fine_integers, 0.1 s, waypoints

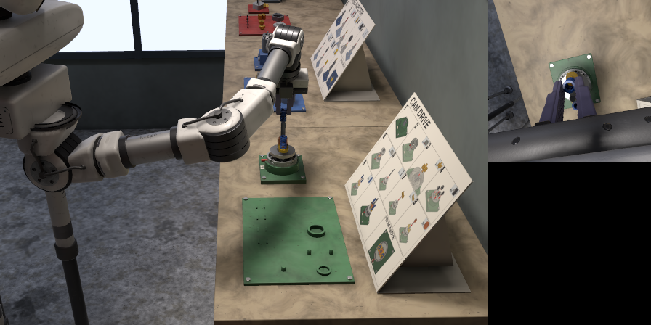R 624 478 1056, -9 30 -95, 96 27 -1, 17. Base. Camera 924 -1001 1734, -23 84 -49, 96 26 -1
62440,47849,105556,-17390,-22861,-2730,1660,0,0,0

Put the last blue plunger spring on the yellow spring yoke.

62374,47777,102189,-17412,-22831,-2766,968,41,39,4
